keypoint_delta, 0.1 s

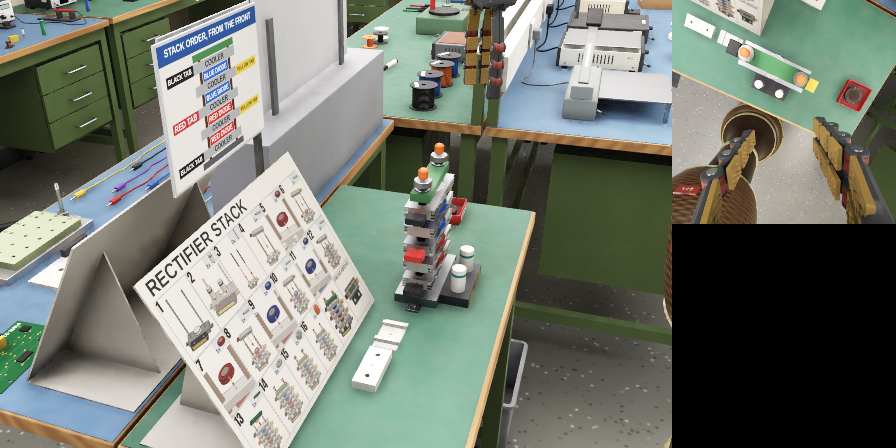R 232 335 1095, 0 100 0, -12 0 99, 70. Camera 703, -1 48 88, 100 2 0

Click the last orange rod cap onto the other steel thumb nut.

R502499500501501499501501499
